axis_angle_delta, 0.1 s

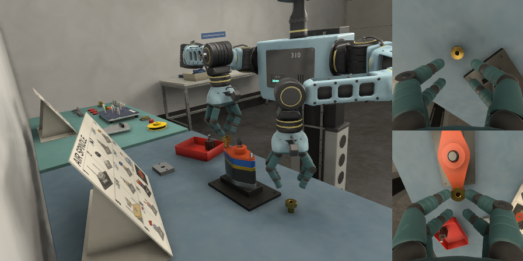R 468 10 1037, 0 0 -100, 97 -24 0, 20, tips 19 -17 131, 19 19 131, -19 16 131, -19 -16 130. L 465 231 941, 0 0 -100, 63 -78 0, 39, tips 19 28 131, 19 -28 131, -19 -28 132, -19 28 131. Base. Camera 1025 597 1297, -58 -76 -30, -77 63 -11

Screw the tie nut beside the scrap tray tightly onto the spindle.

right position: 0.4 0.7 0.1; rotation: 0.00 0.00 1.00 36.5; gripper: 1.5; thumb: 0.0 0.1 0.0; index: 0.0 -0.3 0.0; middle: 0.0 0.0 0.1; ring: 0.0 0.0 0.1
left position: 0.0 0.0 0.0; gripper: 3.9; thumb: 0.0 0.0 0.0; index: 0.0 0.0 0.0; middle: 0.0 0.0 0.0; ring: 0.0 0.0 0.0
base: 0.0 0.0 0.0
